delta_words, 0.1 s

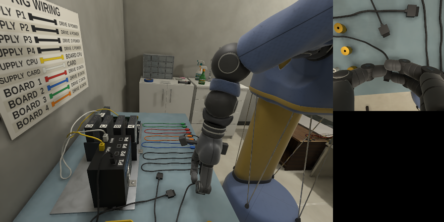R 126 386 329, -7 99 -8, 12 9 99, 0, tips 0 -15 159, 15 1 155, -15 15 162. Base. Camera 1231, 3 41 91, 100 -7 0

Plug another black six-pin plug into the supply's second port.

R left 2 up 8 near 5 close 1t500511493i500500500m500484491 B500500500
